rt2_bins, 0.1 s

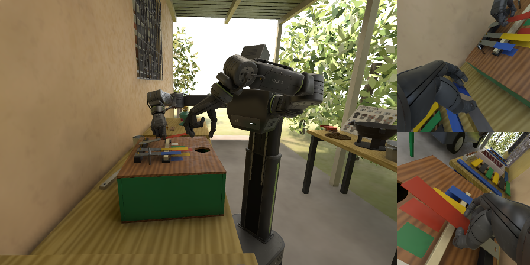R 591 -89 1071, -15 5 -99, 56 83 -4, 15, tips 14 19 91, 15 57 92, 5 37 56, -8 35 50, -18 34 45. L 656 226 1174, 0 0 -100, -65 76 0, 41, tips 13 -12 104, 20 -66 105, 6 -65 105, -8 -34 55, -18 -32 50. Base. Camera 1019 630 1318, -64 -73 -25, -76 65 2

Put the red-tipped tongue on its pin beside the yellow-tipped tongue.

0 128 128 126 128 128 128 255 128 128 128 128 128 128 128 128 128 128 128 128 128 128 128 128 128 128 128 128 128 126 128 128 128 128 128 128 128 128 128 128 128 128 128 128 128 128 128 128
